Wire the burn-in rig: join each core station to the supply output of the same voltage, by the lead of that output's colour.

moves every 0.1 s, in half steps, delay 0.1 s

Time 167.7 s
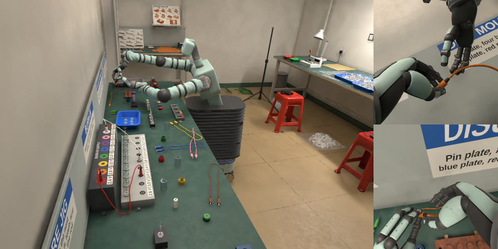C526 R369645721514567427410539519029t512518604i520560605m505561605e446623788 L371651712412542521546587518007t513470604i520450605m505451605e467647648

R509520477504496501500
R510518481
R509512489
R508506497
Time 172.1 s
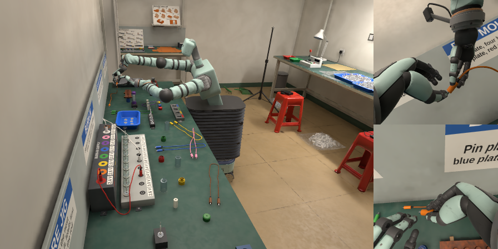C526 R370650716517572433407533513003t512528605i520542605m505546606e448624782 L379648707417553518556581518021t512477604i520443605m505444605e471642641

R512490518521466525500 L487518462492494455500e501450496
R514488516523462527500 L483520462492494451500e496450503
R514490514523462527500 L481520461492494451500e493454511
R514488514523462527500 L481520461492492451500
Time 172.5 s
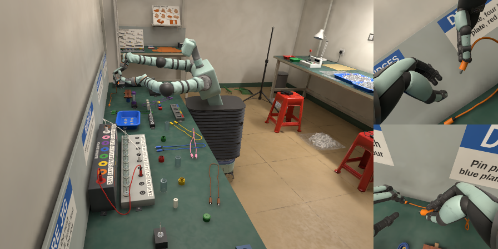C526 R371649719517585451401514490003t512528605i520542605m505546606e447624786 L376655697440579511580558517021t512477605i520444605m505444605e471631641

R514488516521462529500 L481520459492492451500
R514490516521460527500 L481522461492494451500
R512490516523462527500 L479522463492494451500
R513490512521464527500t503514495i498496498 L481522461492494453500
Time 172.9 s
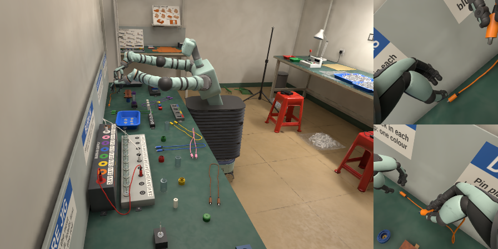C526 R373647722509595471408497462003t512528605i520542605m505546606e446624792 L372661688473596503595525519021t512477605i520444605m505444605e467625647

R513490512519466525500 L484518466493494457500
R513490510514474518500 L489514476494494467500
R509492509509484511500e498496502 L494508487497496479500
R505494505505492505500 L499502494
